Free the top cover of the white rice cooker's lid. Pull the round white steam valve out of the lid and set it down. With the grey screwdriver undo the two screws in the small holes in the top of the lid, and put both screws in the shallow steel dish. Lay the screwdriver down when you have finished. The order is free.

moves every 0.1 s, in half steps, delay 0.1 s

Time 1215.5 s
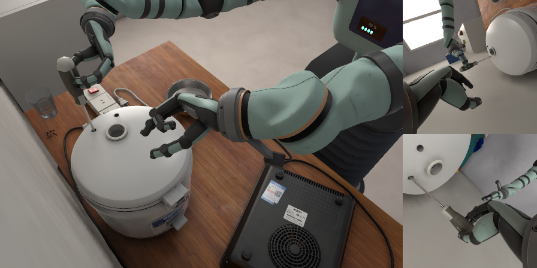C553 R443596353442508419582502442023t513520604i520556606m505556605e505610442 L483588312419547464541500409015t513480604i513441605m505463562e595554328

R503498499
R503492499
R505488498503504499500
R504490495504524497500t502517496i499490497
R503492493504544497500
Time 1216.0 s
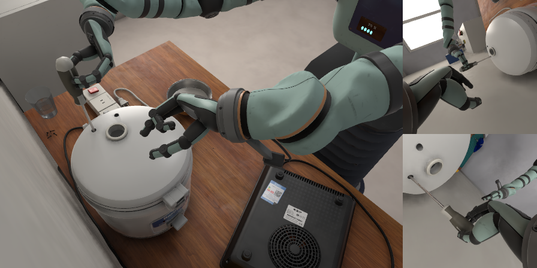C553 R442595352441509420581502441023t515520604i520556606m505555605e505609443 L483588312419547464541500409015t513480604i513441605m505463562e595554328

R507492490505554498500
R508494488505554498500
R509496486504552500500
R507496481504558500500
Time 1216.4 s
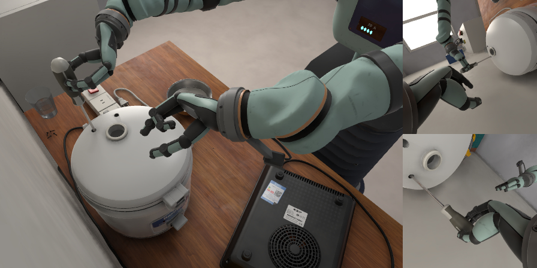C553 R441595351416514447553504416023t515519605i520555605m505555605e503608451 L483588312419547464541500409015t513480604i513441605m505463562e596554328

R500496478504572500500t500518495m499494498
R493494479505584503500
R492494480505592503500
R496496480507590503500
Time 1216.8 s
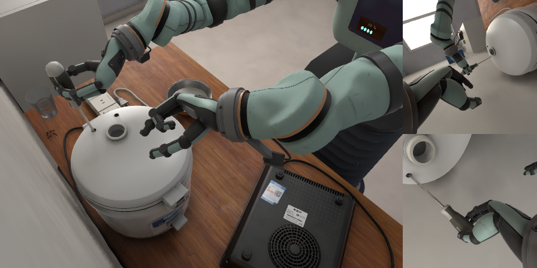C553 R439595348401515496505508400023t514519605i520555605m505555605e508614434 L483588312419547464541500409015t513480604i513441605m505463562e595554328

R501496480509578504500
R502494486507560503500
R505494494504532502500
R506496501502510501500
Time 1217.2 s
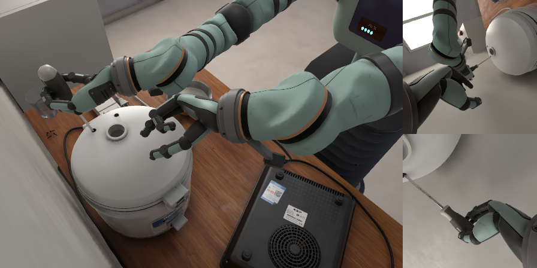C553 R438595346415512552450513414023t512520604i520555605m505556605e520602406 L483588312419547464541500409015t513480604i513441605m505463562e596554328

R504502506
R502508505501500498500
hold
hold
